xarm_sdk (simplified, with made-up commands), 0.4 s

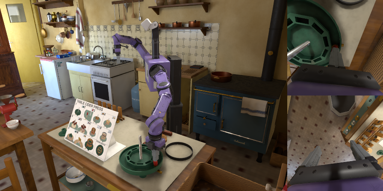R 369 -211 422, 0 1 -100, 0 100 1, 94. L 196 843 100, 0 1 -100, -69 72 1, 0. Base. Camera 331 1737 794, -9 -93 -35, -99 11 -4
right.set_servo_cartesian([368.8, -211.2, 421.6, 179.7, 0.2, -179.9])
right.set_gripper_position(850)
left.set_servo_cartesian([195.8, 843.1, 99.5, 179.6, 0.1, -136.2])
left.set_gripper_position(0)
base.move(0.0, 0.0, 0.0)

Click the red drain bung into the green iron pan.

right.set_servo_cartesian([368.7, -211.9, 420.4, 179.7, 0.2, -179.9])
left.set_servo_cartesian([194.0, 842.1, 95.7, 179.7, -0.2, -136.3])
left.set_gripper_position(2)
